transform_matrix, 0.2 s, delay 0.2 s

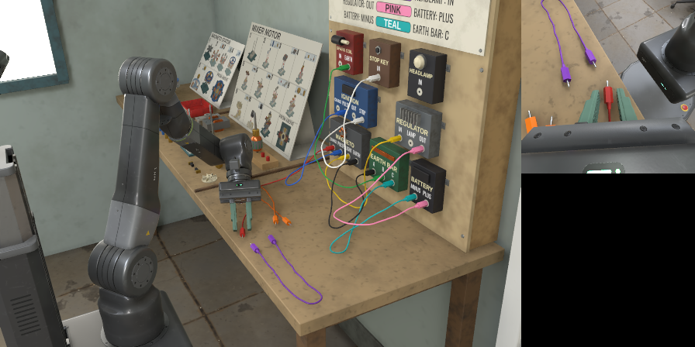R 384 62 821, -27 -66 -70, -93 38 1, 26. Base. Camera -46 -1096 1541, 36 83 -42, 91 -42 -6
matrix: -0.263 -0.926 -0.272 0.384 -0.654 0.378 -0.655 0.062 0.710 0.006 -0.705 0.821; gripper: 0.026
base: 0.000 0.000 0.000

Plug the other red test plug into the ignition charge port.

matrix: -0.263 -0.926 -0.272 0.383 -0.655 0.378 -0.655 0.061 0.709 0.006 -0.705 0.816; gripper: 0.000
